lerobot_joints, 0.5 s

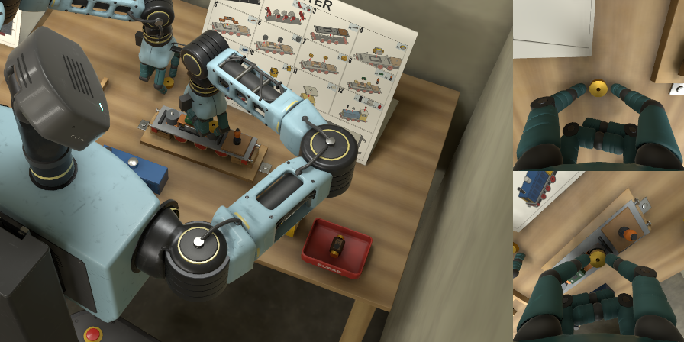R joints 88 21 -93 99 88 -87 -163, 430 -19 93, 0 0 -100, -49 -87 0, 19, tips 19 -18 132, 19 16 133, -19 -19 81, -19 12 104. L joints 93 31 -113 81 -84 69 -122, 533 163 17, 0 0 -100, -98 -18 0, 32, tips 19 24 131, 19 -24 131, -19 19 81, -19 -12 104. Torso joints 675. Base. Camera -388 -540 1459, 48 24 -84, 52 -85 6
{"right_j1.pos": 88.1, "right_j2.pos": 21.3, "right_j3.pos": -92.8, "right_j4.pos": 99.0, "right_j5.pos": 87.5, "right_j6.pos": -87.0, "right_j7.pos": -163.1, "right_grip.pos": 17, "right_thumb_x.pos": 18.6, "right_thumb_y.pos": -18.3, "right_thumb_z.pos": 131.8, "right_index_x.pos": 18.6, "right_index_y.pos": 16.4, "right_index_z.pos": 132.5, "right_middle_x.pos": -18.6, "right_middle_y.pos": -19.3, "right_middle_z.pos": 80.9, "right_ring_x.pos": -18.6, "right_ring_y.pos": 11.6, "right_ring_z.pos": 104.2, "left_j1.pos": 93.0, "left_j2.pos": 31.1, "left_j3.pos": -113.3, "left_j4.pos": 80.9, "left_j5.pos": -84.0, "left_j6.pos": 68.9, "left_j7.pos": -121.7, "left_grip.pos": 29, "left_thumb_x.pos": 18.6, "left_thumb_y.pos": 24.0, "left_thumb_z.pos": 131.0, "left_index_x.pos": 18.6, "left_index_y.pos": -24.2, "left_index_z.pos": 130.9, "left_middle_x.pos": -18.6, "left_middle_y.pos": 19.3, "left_middle_z.pos": 80.9, "left_ring_x.pos": -18.6, "left_ring_y.pos": -11.6, "left_ring_z.pos": 104.4, "t1.pos": 674.6, "forward.pos": 0.0, "left.pos": 0.0, "turn_left.pos": 0.0}

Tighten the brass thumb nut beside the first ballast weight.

{"right_j1.pos": 88.4, "right_j2.pos": 19.4, "right_j3.pos": -93.0, "right_j4.pos": 96.3, "right_j5.pos": 88.1, "right_j6.pos": -86.9, "right_j7.pos": -135.3, "right_grip.pos": 2, "right_thumb_x.pos": 18.6, "right_thumb_y.pos": -8.4, "right_thumb_z.pos": 127.9, "right_index_x.pos": 18.6, "right_index_y.pos": -1.3, "right_index_z.pos": 125.5, "right_middle_x.pos": -18.6, "right_middle_y.pos": -20.9, "right_middle_z.pos": 84.4, "right_ring_x.pos": -18.6, "right_ring_y.pos": 20.6, "right_ring_z.pos": 90.7, "left_j1.pos": 93.1, "left_j2.pos": 31.2, "left_j3.pos": -113.3, "left_j4.pos": 80.9, "left_j5.pos": -83.9, "left_j6.pos": 69.0, "left_j7.pos": -121.7, "left_grip.pos": 29, "left_thumb_x.pos": 18.6, "left_thumb_y.pos": 24.2, "left_thumb_z.pos": 131.1, "left_index_x.pos": 18.6, "left_index_y.pos": -23.7, "left_index_z.pos": 131.6, "left_middle_x.pos": -18.6, "left_middle_y.pos": 20.9, "left_middle_z.pos": 85.2, "left_ring_x.pos": -18.6, "left_ring_y.pos": -20.5, "left_ring_z.pos": 91.2, "t1.pos": 673.4, "forward.pos": 0.3, "left.pos": 0.1, "turn_left.pos": 0.0}
